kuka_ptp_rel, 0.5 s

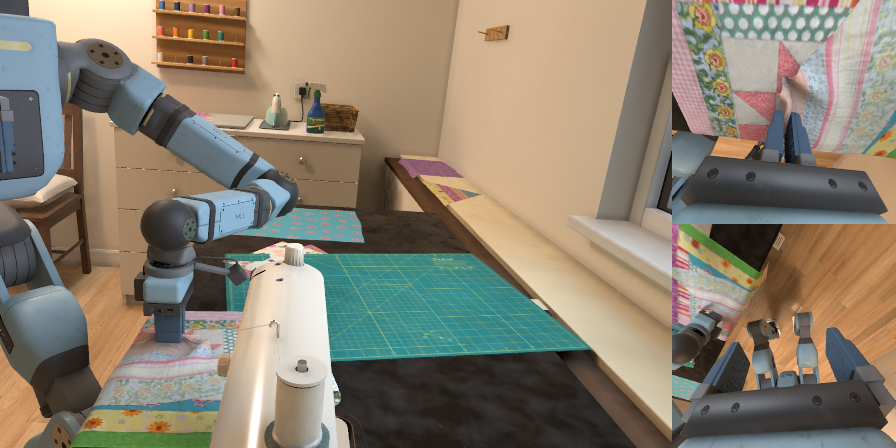R joints 99 29 -84 106 -79 97 -102, 522 -90 328, 0 0 -100, 0 -100 0, 94. L joints 47 41 -67 116 59 -97 113, 468 185 30, 0 0 -100, 71 -70 0, 7. Torso joints 217. Camera 1122 -212 447, -62 73 -29, 74 66 8

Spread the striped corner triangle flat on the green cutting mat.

L: PTP_REL {A1 -3.39, A2 9.87, A3 1.03, A4 8.87, A5 0.39, A6 2.87, A7 -4.03}
L: GRIP(4.0)
